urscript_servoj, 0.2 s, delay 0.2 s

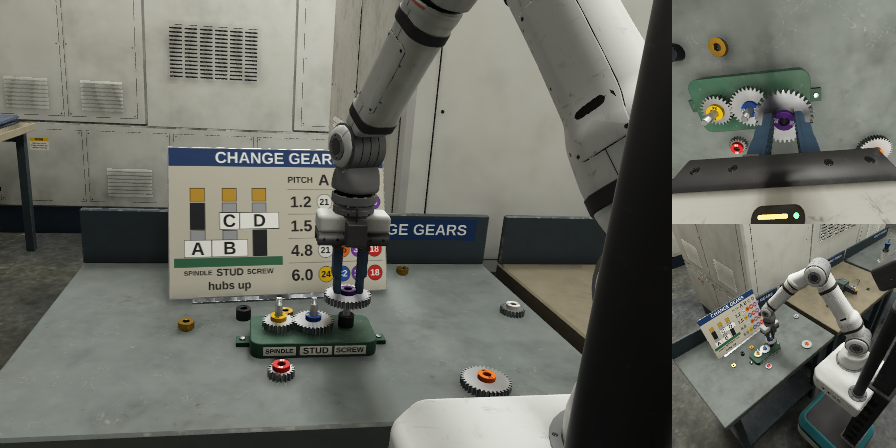R joints -23 32 112 0 36 23, 511 193 961, -1 0 -100, -1 -100 0, 25. Torso joints 572. Base. Camera -316 355 1306, 95 -16 -28, -15 -99 6
servoj([-0.4023, 0.5571, 1.9554, 0.0078, 0.6364, 0.4062])
rq_move(197)
set_torso([0.572])
set_base([0.000, 0.000, 0.0000])

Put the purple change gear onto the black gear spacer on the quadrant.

servoj([-0.4023, 0.6032, 1.9610, 0.0082, 0.5841, 0.4057])
rq_move(220)
set_base([0.000, 0.000, -0.0002])
